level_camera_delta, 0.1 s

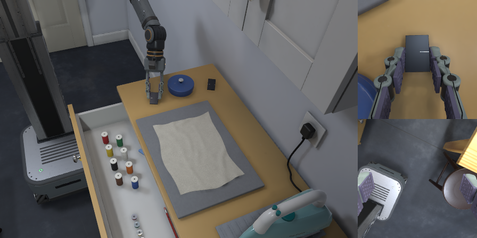R -661 723 576, 24 96 -15, -69 6 -72, 106. L -70 864 927, -2 87 -48, -100 0 4, 31. Camera 1739, 2 74 68, 100 -3 0

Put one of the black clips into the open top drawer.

R500500500500500500500 L492491495500500500469
